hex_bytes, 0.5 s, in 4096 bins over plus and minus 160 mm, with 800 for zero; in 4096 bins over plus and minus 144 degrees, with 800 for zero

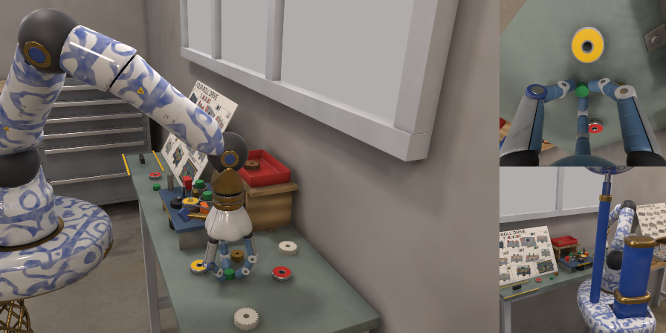R -31 485 651, 1 100 -1, 68 0 73, 23, tips 0 -20 146, 15 9 146, -17 10 146. Base. Camera 502, 1 37 93, 100 -2 0

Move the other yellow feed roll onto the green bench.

80980071B8008007F9C1C8007D980E83B8198087DE80B800800800800
